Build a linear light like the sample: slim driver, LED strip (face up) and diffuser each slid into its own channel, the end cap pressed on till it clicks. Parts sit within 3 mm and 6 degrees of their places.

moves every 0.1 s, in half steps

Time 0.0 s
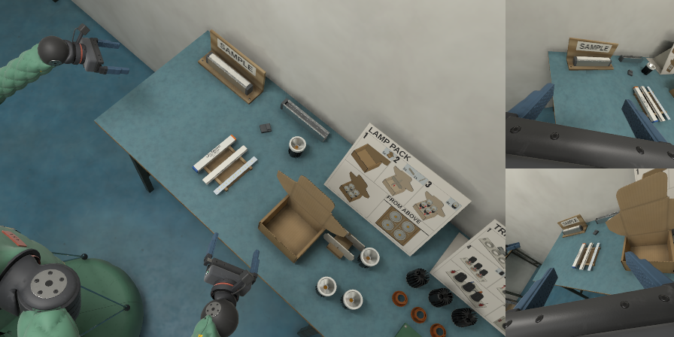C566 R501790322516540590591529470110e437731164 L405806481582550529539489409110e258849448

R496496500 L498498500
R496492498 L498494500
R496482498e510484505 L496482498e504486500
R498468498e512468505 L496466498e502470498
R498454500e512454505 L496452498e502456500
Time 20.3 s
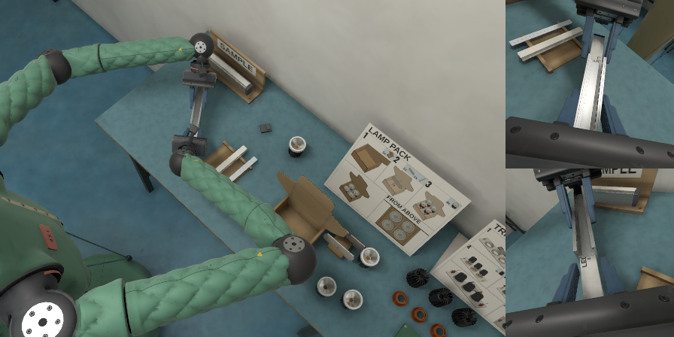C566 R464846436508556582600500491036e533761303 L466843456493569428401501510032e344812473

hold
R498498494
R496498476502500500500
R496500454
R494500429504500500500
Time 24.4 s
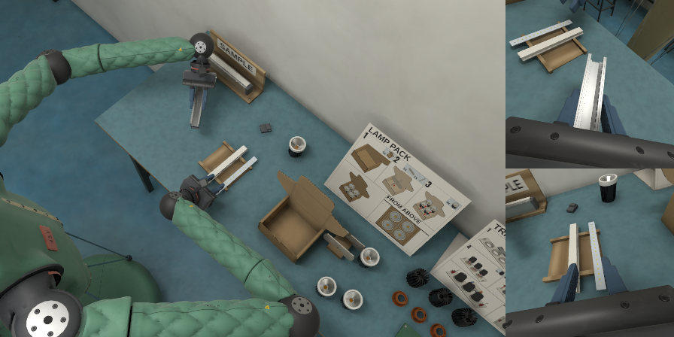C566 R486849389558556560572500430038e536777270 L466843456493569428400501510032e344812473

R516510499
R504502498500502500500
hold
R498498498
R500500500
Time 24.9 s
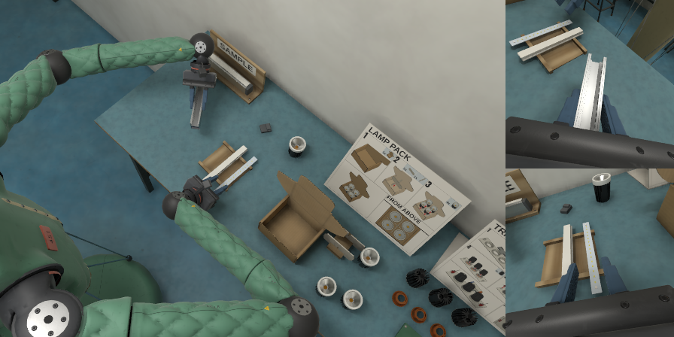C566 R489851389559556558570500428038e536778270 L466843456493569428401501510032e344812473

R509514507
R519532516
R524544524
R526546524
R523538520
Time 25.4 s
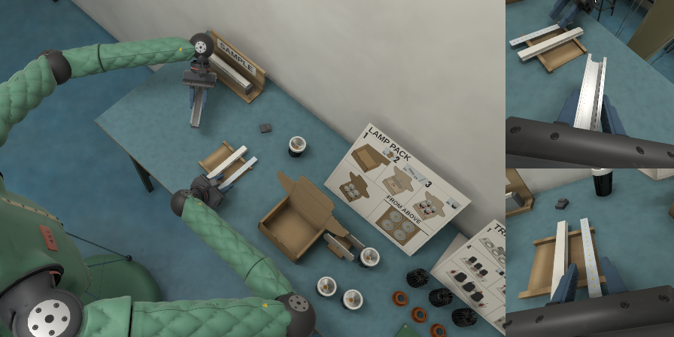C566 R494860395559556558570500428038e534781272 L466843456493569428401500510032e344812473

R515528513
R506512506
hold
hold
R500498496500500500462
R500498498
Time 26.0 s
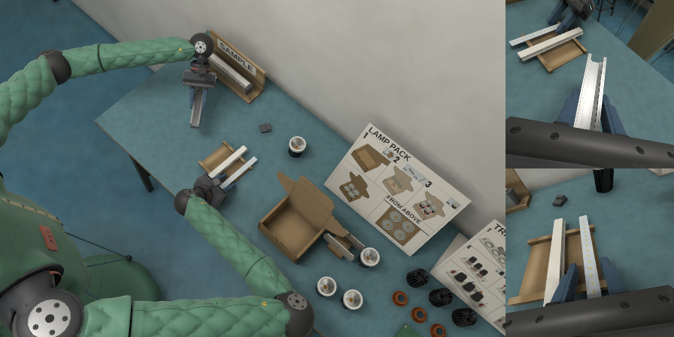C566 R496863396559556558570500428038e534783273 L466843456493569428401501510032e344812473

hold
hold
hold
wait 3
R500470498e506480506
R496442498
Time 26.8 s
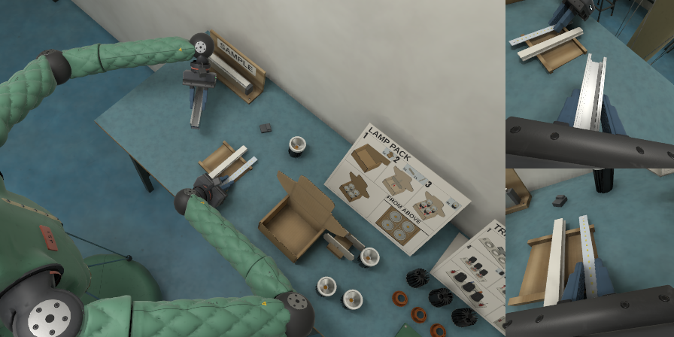C566 R495862396559556558570500429017e534782273 L466843456493569428401500510032e344812473

R480430500500490500500
R460436501500478500500
R436452503500464500500
R417468506500452500500
R409478507500446500500e506464500
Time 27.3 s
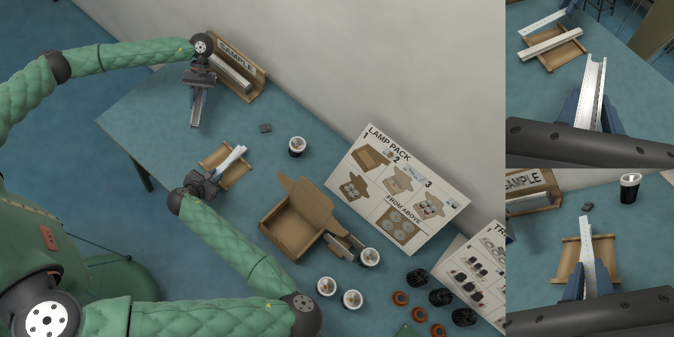C566 R483848397544556570585500447017e537773271 L465843456493569428401501510032e344812473

R403476506500444500500e508460503
R407476505500446500500e505460510
R417480504500452500500
R439484505500464500500
R465490507500478500500
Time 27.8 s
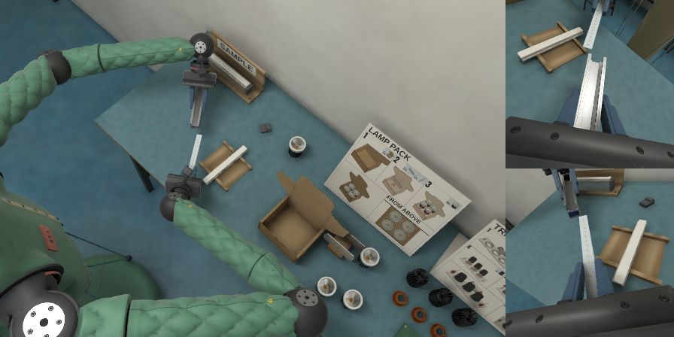C566 R462843399512556582599499487017e538764273 L466843456493569428401501510032e344812473

R486494521
R497498532
R502498524
hold
hold
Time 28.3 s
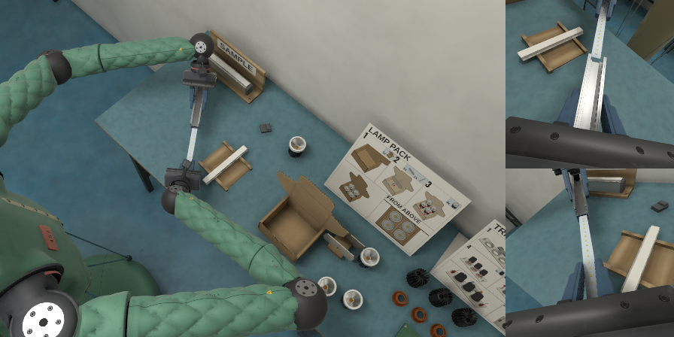C566 R461843405508556582600499491017e538762278 L466843456493569428401501510032e344812473

hold
hold
R498498504
R497498510
R499498510
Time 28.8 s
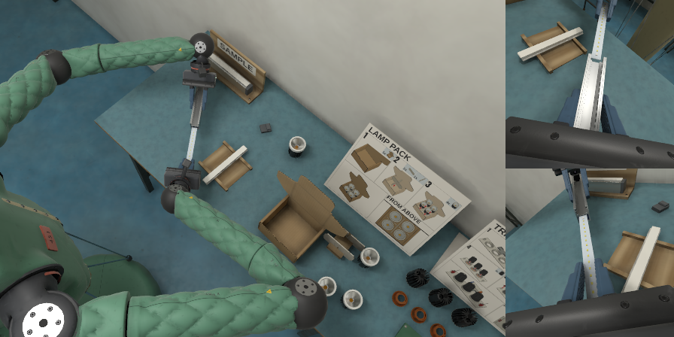C566 R460843406508556582600499491017e538762279 L466843456493569428400501510032e344812473

R500498506
R500496502
R500496502
R500496504
R500498504
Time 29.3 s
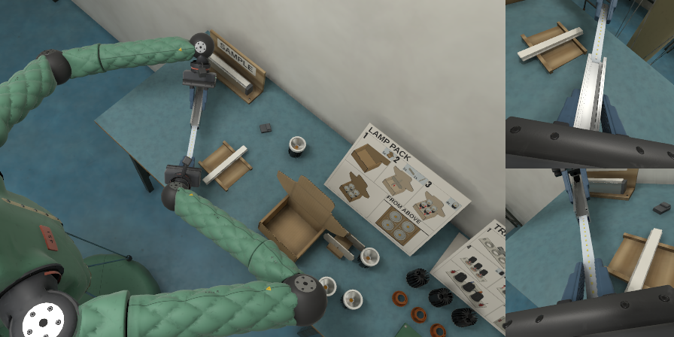C566 R460843407508556582600499491017e538762281 L466843456493569428401501510032e344812473

R500498502
hold
hold
hold
hold
R502498520
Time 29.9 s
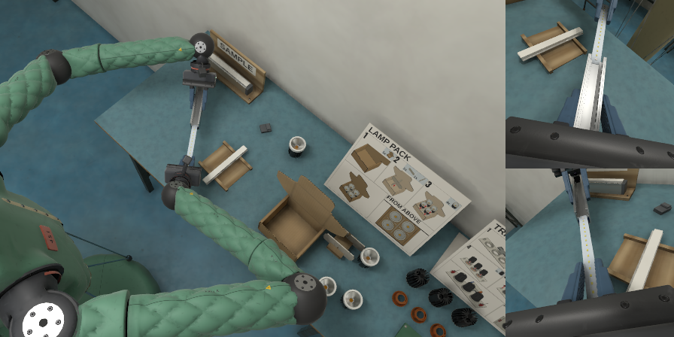C566 R461843408508556582600499491017e538762281 L466843456493569428401501510032e344812473

R505498544
R505498565
R504496571
R506496573
R507496569
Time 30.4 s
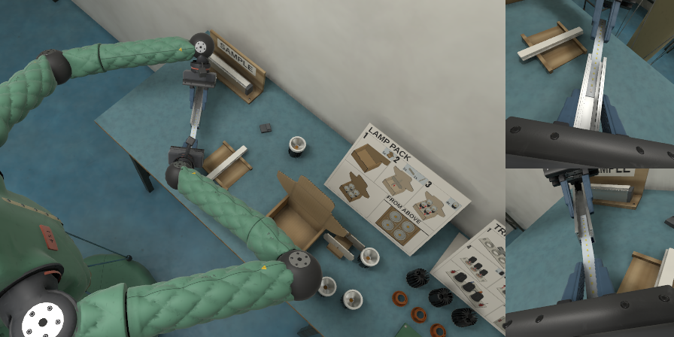C566 R462843426508556582600499491017e535761294 L466843456493569428401501510032e344812473

R505496561
R504496548
R504496530
R501496516500500500511
hold
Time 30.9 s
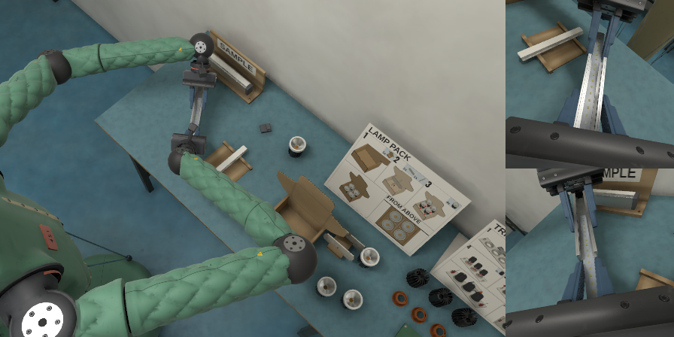C566 R463843436508556582600499491023e533759303 L466843456493569428401501510032e344812473

hold
hold
R498498494
R498500476502500500500
R496500452504500500500
R494502427504500500500
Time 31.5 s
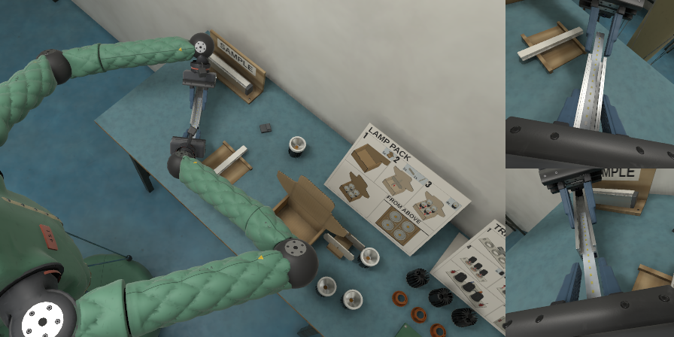C566 R463843432508556583600499491028e534761299 L466843456493569428401501510032e344812473

R492502417504500500500
R494502423504500500500
R493502441504500500500
R495502463
R497500482
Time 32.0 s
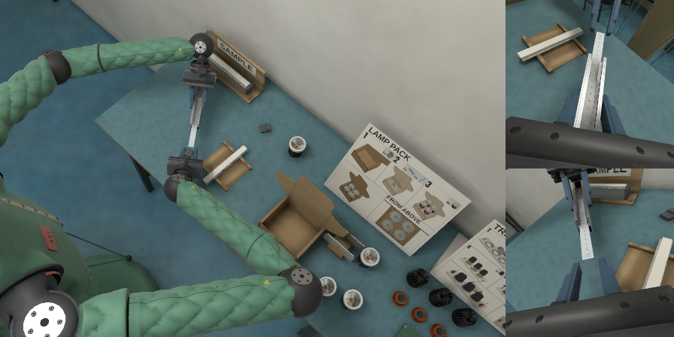C566 R461844416508553584600500491028e536766285 L465843456493569428400501510032e344812473

R499498492
hold
R500498496500500500472
hold
hold
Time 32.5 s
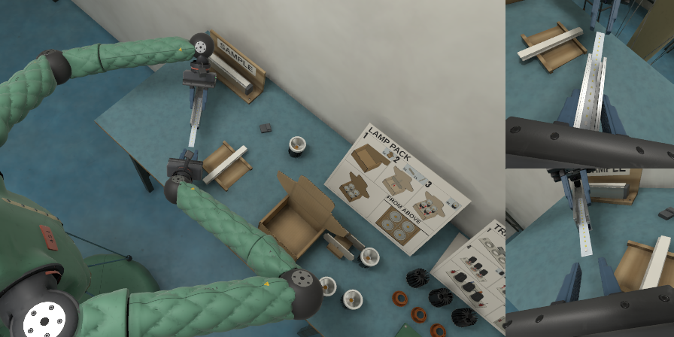C566 R461845415508553584600500491025e537766284 L466843456493569428401501510032e344812473

hold
hold
hold
R500498502e499496510
R500498522e498492526
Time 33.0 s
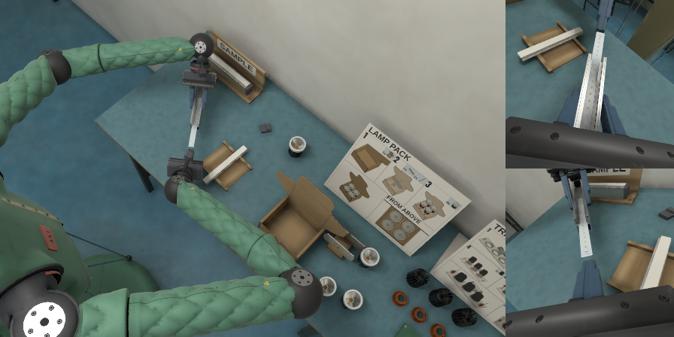C566 R461845415508553584600500491000e536766285 L466843456493569428401501510032e344812473

R502496546
R507496567
R506498573
R507496569
R506494555
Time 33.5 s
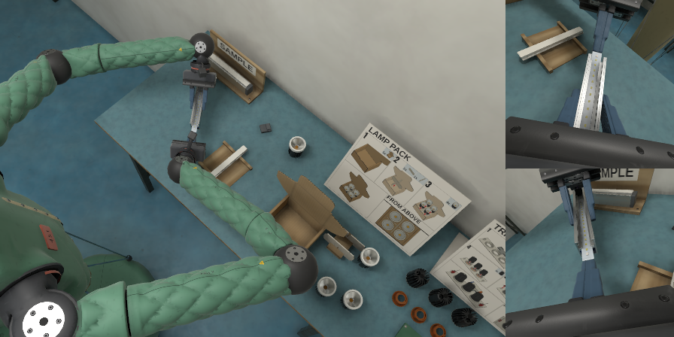C566 R463845433508553584600500491000e534764298 L466843456493569428401501510032e344812473

R503496534
R502496522
R501498510
hold
hold
hold
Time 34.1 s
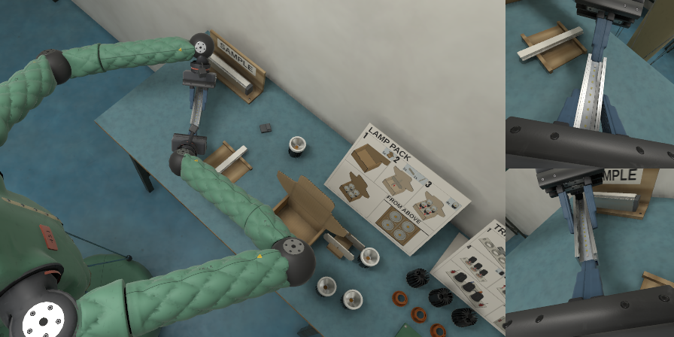C566 R464844438508553584600500491000e533764302 L466843456493570429401500510032e344812473

R498496470
R499496442500504500540
R508498418500520500540
R521502411500534500540
R531506412498546502521
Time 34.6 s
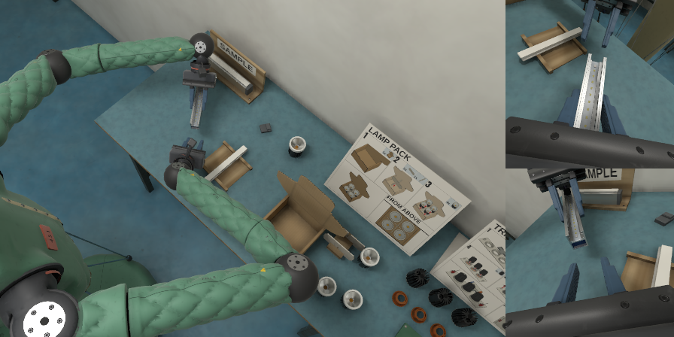C566 R466845423519553582598500478043e535768292 L466843456493569428400501510032e344812473

R535510416498552502500e496544474
R535512418498554500500e493544483
R536512421498554500500
R532508428498548500500
R526506444498538500500
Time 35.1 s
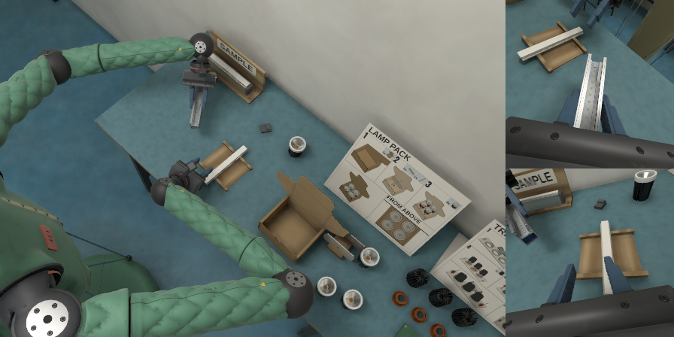C566 R475848403552555565578500438046e534779285 L465843456493569428400501510032e344812473

R520510470500526500500
R519514493500514500500
R512510501
hold
hold
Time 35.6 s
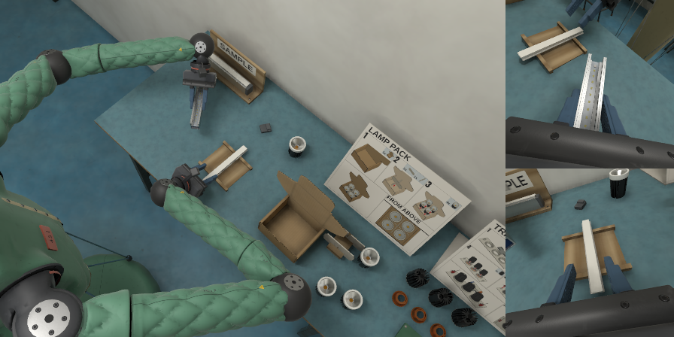C566 R479851399559556558570500429046e533783284 L466843456493569428401501510032e344812473

hold
hold
R509514507
R521530518
R528542524
R528546524 L500496498
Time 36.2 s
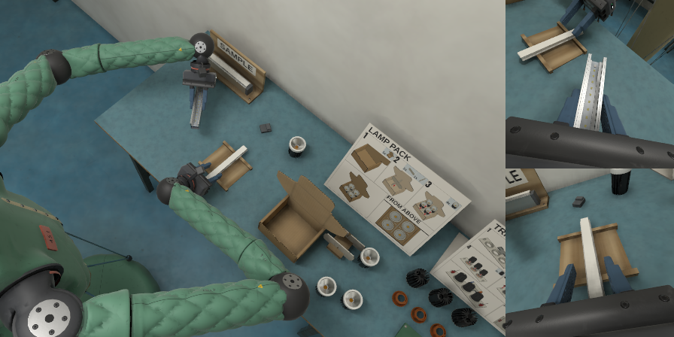C566 R483858404559556558570500428046e532785285 L466843456493569428401501510032e344812473

R523540518e495510512
R517528513
R508510507
hold
hold
R500498498500500500460
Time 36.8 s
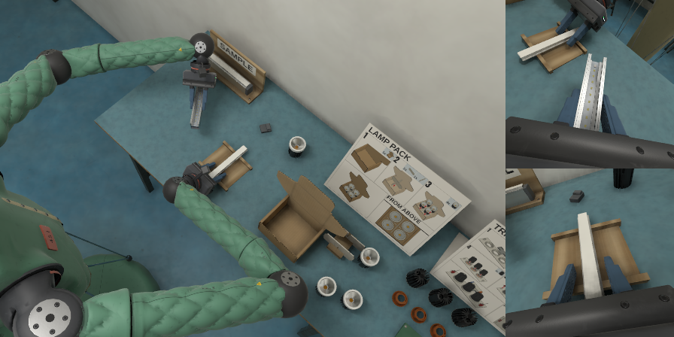C566 R486863406559556558570500429046e531786287 L466843456493569428401501510032e344812473

R500498498500500500460
R500498498500500500460
hold
hold
hold
R498470496
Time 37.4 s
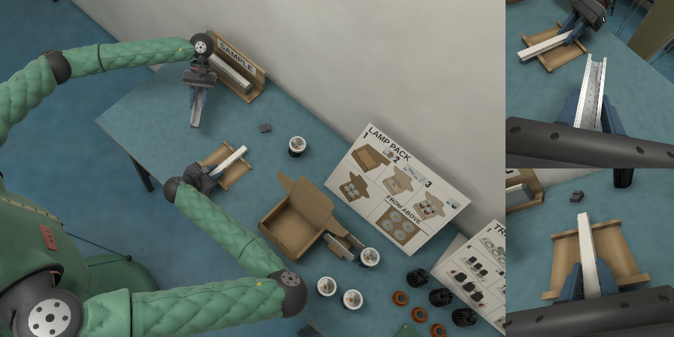C566 R486863406559556558570500429025e531786287 L466843456493569428401501510032e344812473

R496442496500498500500
R484428495500488500500
R469432490500476500500
R451444484502462500500
R437458481502452500500e517450463
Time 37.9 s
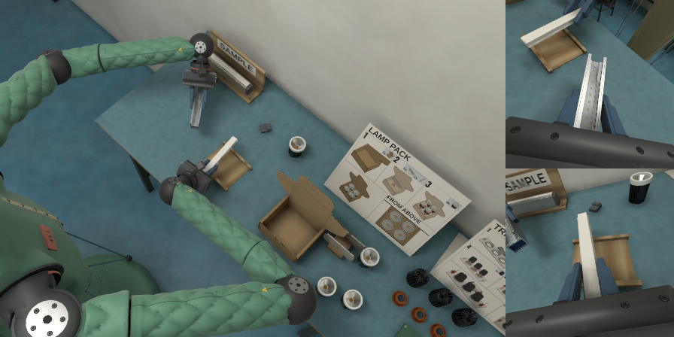C566 R479847404547556569583500444025e535776282 L466843456493569428401501510032e344812473

R429466480500446500500
R429468480498444500500
R433470481500446500500
R441472481500454500500
R459482489500468500500
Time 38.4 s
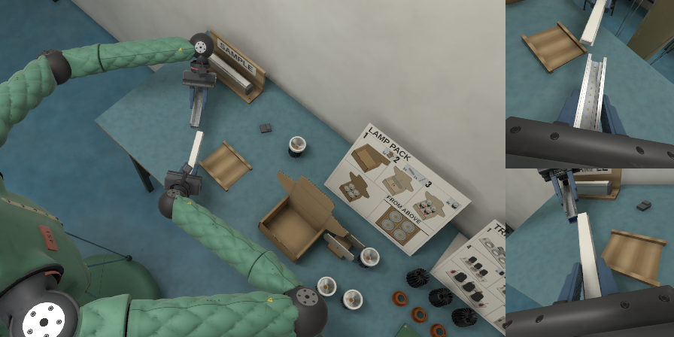C566 R462840400513556582599499485025e538764273 L466843456493569428400501510032e344812473

R476488502500480500500
R491494517
R500496530
R502498522
hold
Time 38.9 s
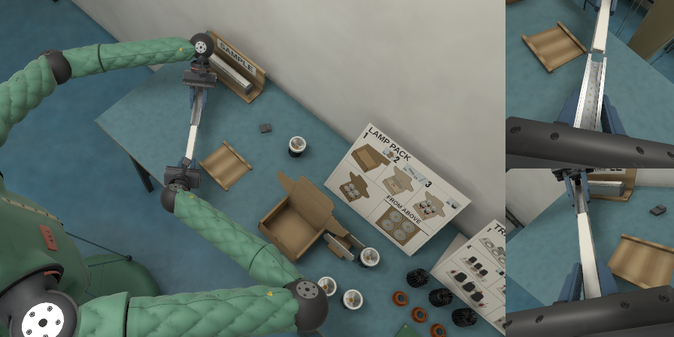C566 R461839405508556582600499491025e538761277 L466843456493569428401501510032e344812473

hold
R498496496
hold
hold
R500498504
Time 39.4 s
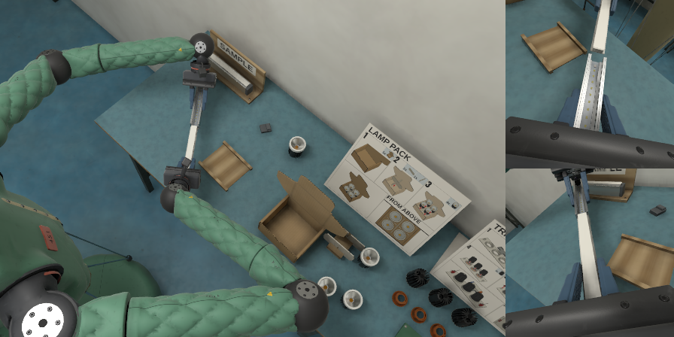C566 R461839405508556582600499491025e538761277 L466843456493569428401501510032e344812473

R497498510
R497498508
R500498504
R500496502
R500496504
